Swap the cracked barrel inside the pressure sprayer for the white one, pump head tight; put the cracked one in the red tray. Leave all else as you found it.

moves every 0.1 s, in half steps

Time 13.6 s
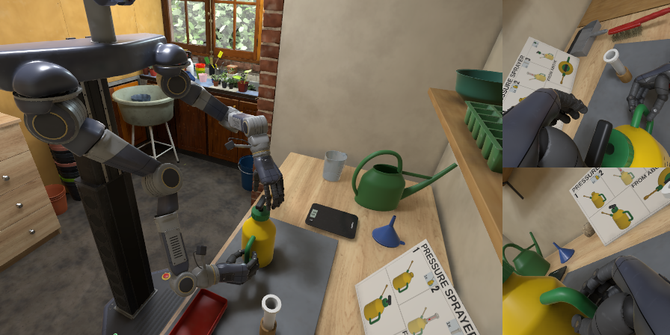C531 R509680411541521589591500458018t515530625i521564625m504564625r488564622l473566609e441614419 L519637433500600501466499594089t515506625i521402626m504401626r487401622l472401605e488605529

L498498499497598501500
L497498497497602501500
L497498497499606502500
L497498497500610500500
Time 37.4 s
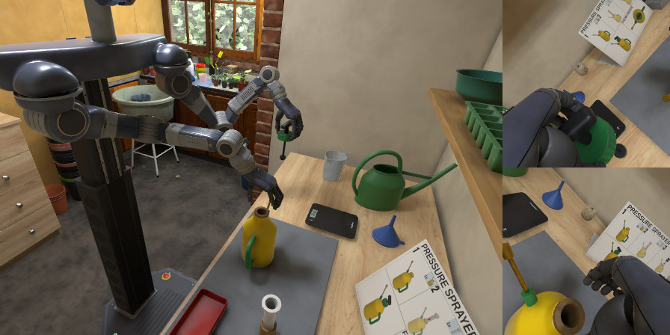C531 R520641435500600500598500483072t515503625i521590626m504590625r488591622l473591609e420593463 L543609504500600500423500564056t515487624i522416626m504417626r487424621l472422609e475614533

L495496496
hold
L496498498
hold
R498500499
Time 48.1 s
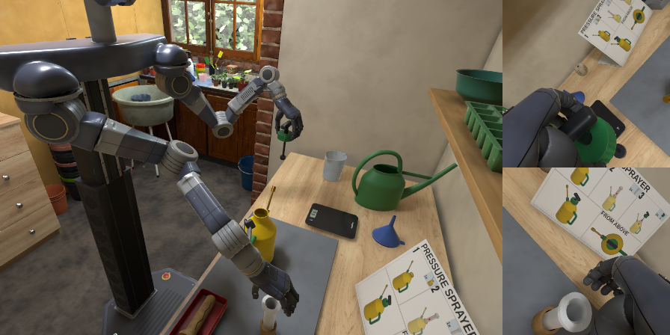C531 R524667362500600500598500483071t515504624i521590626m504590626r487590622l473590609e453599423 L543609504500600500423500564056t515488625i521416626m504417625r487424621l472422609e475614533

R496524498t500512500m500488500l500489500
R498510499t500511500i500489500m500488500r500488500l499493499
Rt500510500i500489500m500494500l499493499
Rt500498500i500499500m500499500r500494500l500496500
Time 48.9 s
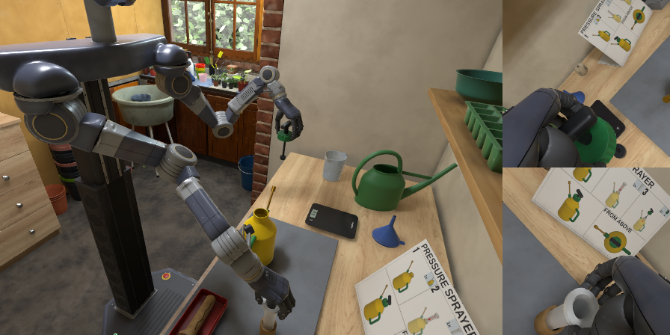C531 R524670362500600500598500483045t515518624i521578626m504577626r487572622l473575609e452600422 L543609504500600500423500564056t515487624i522417626m504417625r487424621l472422609e475614533

R497460501t504539486i499474493m500484495r500496500l500496500
R497440501
R496420505m501484496
R497404512e510460526
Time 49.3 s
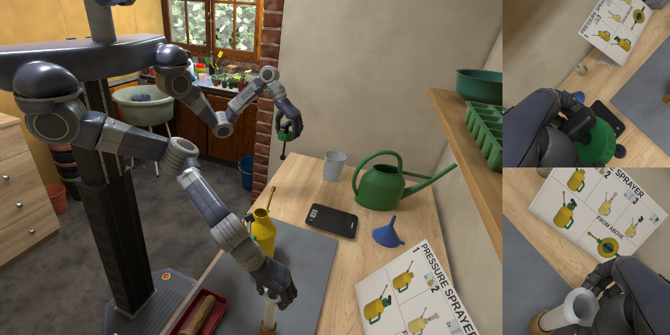C531 R524658362501600500598499483044t515519624i521578626m503577625r488569622l473571609e454595426 L543609504500600500423500564056t514487624i522417626m504416625r487424621l472422609e475614533

R495402531e507454540
R494404550e498456549
R492410568t504537488i499475494m501485496e485462559
R490414583e476464566 Lt504464491
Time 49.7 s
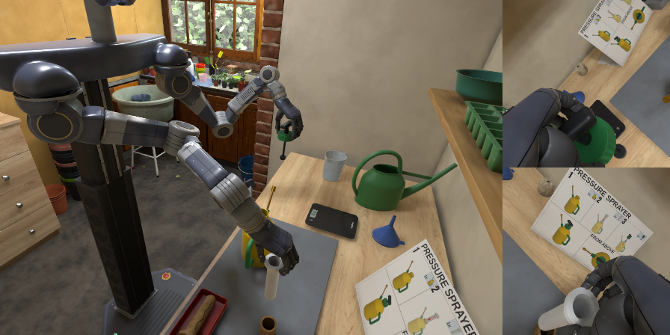C531 R524637373501600500598499483044t515519624i521578626m504577626r488568622l473571609e453586437 L543609504500600500423500564056t514487624i522417626m504416625r487424621l472422609e475614533

R489416589t503535489i499476494m501486496e471462566
R490418587t503534489e469460561
R490422587i499477495
R489430589t503533490
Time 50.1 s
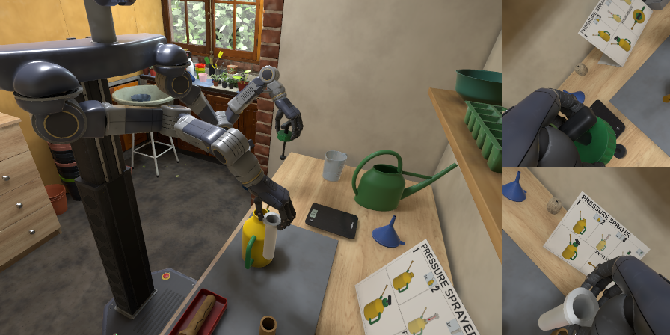C531 R522619393501600500598499482044t515518624i521578626m504577626r488568622l473571609e445578452 L542609504500600500423500564056t514487624i522416626m504417625r487424621l472422609e475614533

R490446594
R491464596e452486545
R489482600e449492541
R489496600e447504536
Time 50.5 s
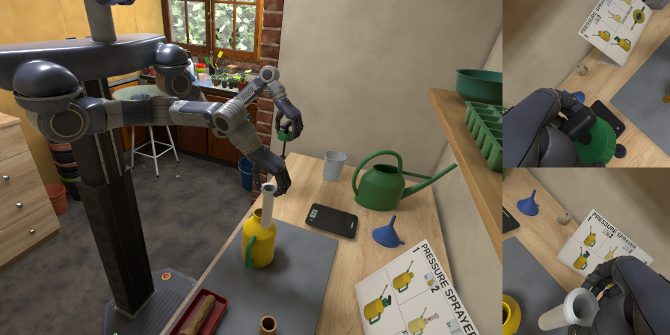C531 R521611415501600500598499482044t515518624i521578626m504577626r488568622l473571609e434575462 L543609504500600500423500564056t514487624i522416626m504417625r487424621l472422609e475614533

R490502594e453510527 Lt505464491i498524496
R491502581e461510520
R492502558e472504514
R493500536
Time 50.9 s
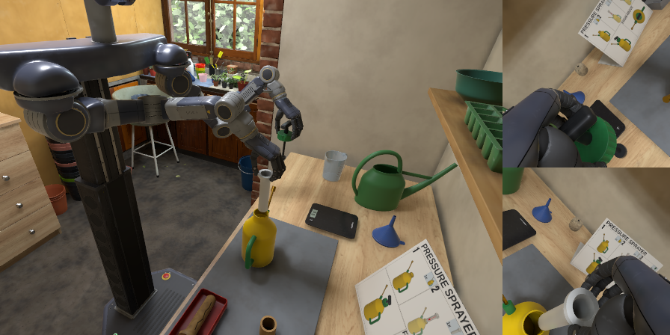C531 R519611432501600500598499482044t515518624i521578626m504577626r488568622l473571609e425577467 L542609504500600500423500564056t516488625i521416626m504417625r487424621l472422609e475614533

R495500517
hold
hold
hold
Lt502463491
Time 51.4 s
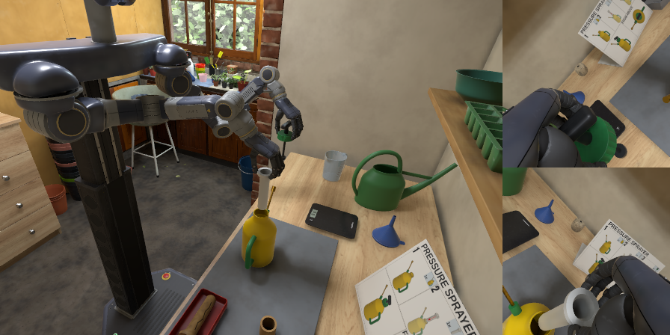C531 R519612435500600500598500483044t515518624i521578626m504577626r488568622l473571609e424577468 L543609504500600500423500564056t516488625i521416626m504417625r487424621l472422609e475614533

hold
R496496498
hold
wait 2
R495504498 Lt501464491
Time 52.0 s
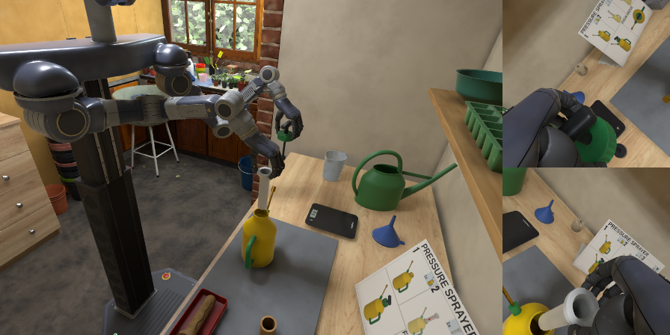C531 R519611435500600500598500483044t515518624i521578626m504577626r488568622l473571609e424577468 L543609504500600500423500564056t516487625i521416626m504417625r487424621l472422609e475614533

R495510498t502533490i500478495
R495522498
R495536498
R495554498
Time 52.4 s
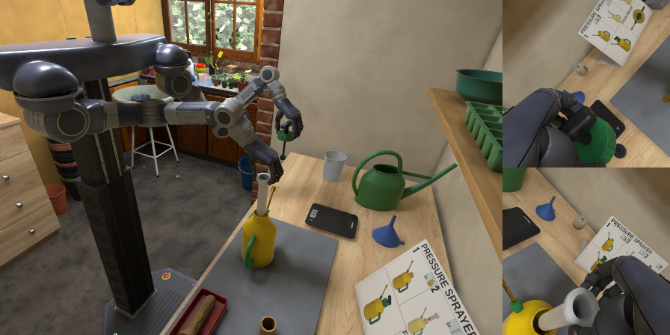C531 R518618434500600500598500483044t515518624i522578626m504577626r488568622l473571609e423580468 L542609504500600500423500564056t515487624i521416626m504417625r487424621l472422609e475614533

R496568498e490534493
R498580499e491536492
R498586499e490542487
R496588498e489544484
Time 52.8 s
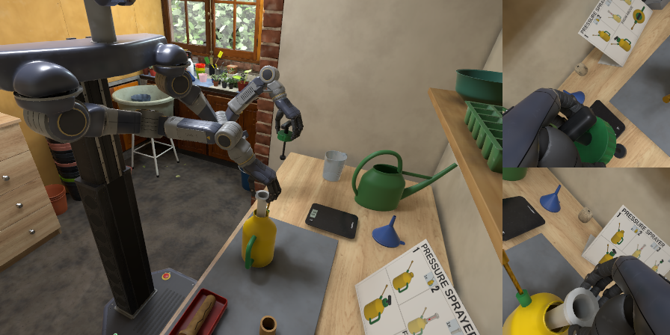C531 R519637434500600500598500483044t515518624i522578626m504577626r488568622l473571609e420589465 L543609504500600500423500564056t515487624i521416626m504417625r487424621l472422609e475614533

R496582500e491538485
R496566498
R496548498t502525494i499483497m500490498
R496530498t501509499i499494500m500496500
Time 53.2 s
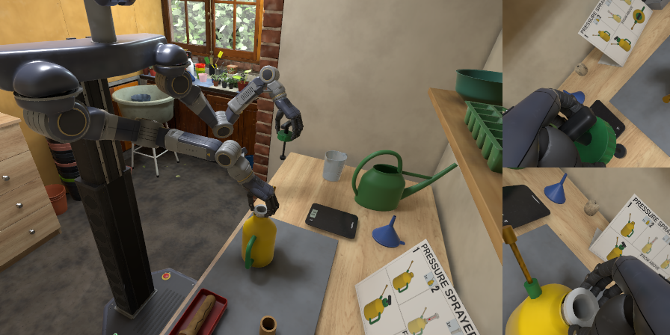C531 R518651434500600500598500483045t515518624i522578626m504577626r488568622l473571609e419596462 L543609504500600500423500564056t515487624i521416626m504417625r487424621l472422609e475614533

R496514498t500499500i500501500m500501500r500501500l500501500
Rt500498500i500502500m500502500r500503500l500503500
Rt500498500i500503500m500503500r500504500l500504500
Rt500497500i500504500m500504500r500505500l500505500
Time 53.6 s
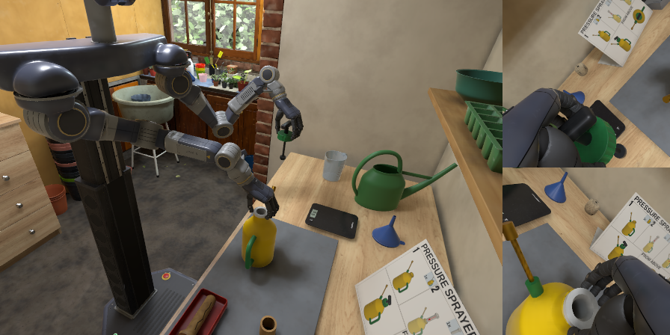C531 R518652434500600500598500483051t515515624i521581626m504580626r487572622l473574609e418597462 L542609504500600500423500564056t515487624i521416626m504417625r487424621l472422609e475614533

Rt500488499i500511499m500511499r500514500l500516500
Rt500490499i500508499m500507499r500514500l500514500
R498494499t500494500i500503500r500512500
R498486499l500502499
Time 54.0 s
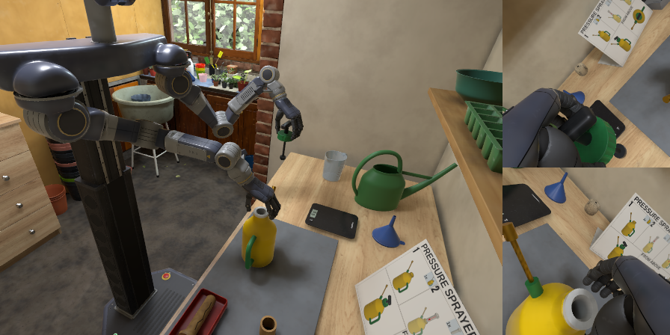C531 R518651434500600500598500483068t515505624i521589625m504588625r487587622l473589609e419597462 L543609504500600500423500564056t515487624i521416626m504417625r487424621l472422609e475614533

R493472490
R486460481503500499500t500503500m500498500r500499500l499500500
R479454463510502498500t500511500i500491500m500490500r500490500l499493500e508482508
R473454442518504495500i500489500m500490500l500493499e514482504
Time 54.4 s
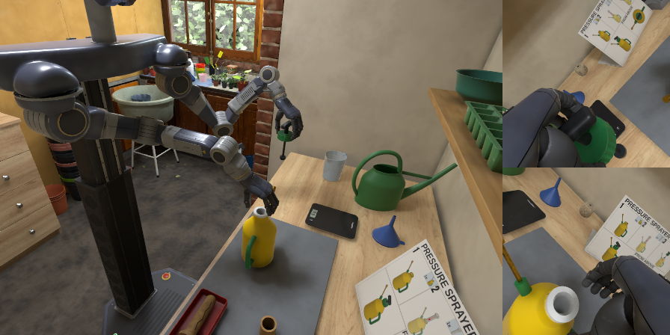C531 R516642429502600505598499481056t515512624i521583626m504582625r487582622l472583610e419594463 L542609504500600500423500564056t515487624i521416626m504417625r487424621l472422609e475614533

R466468422527506492500t500505500m500495500r500495500l500494499e526492492
R461484409537506490500t500503500m500497500r500497500e543502477 L495498496
R457502403548508486500t501505500i499498500e555512463 L492500483500496500500
R459514404553508484500t500499500i500499500m500499500e571518444 L488500467500494500500
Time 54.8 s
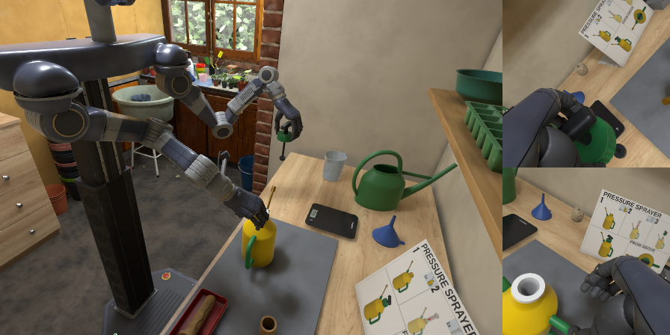C531 R508640410512593535597497475044t515517624i521577626m504577625r487578622l472579609e427595459 L542609501500600500422500563056t515487624i521416626m504417625r487424621l472422609e475615532

R465526410556508483500t500501500e575520428 L480502441500490500500
R468538423558510482500t500499500e571522418 L471506417500486500500
R476556441556510481500e557526416 L465508402500484500500
R482572462556510483500 L461510389500482500500
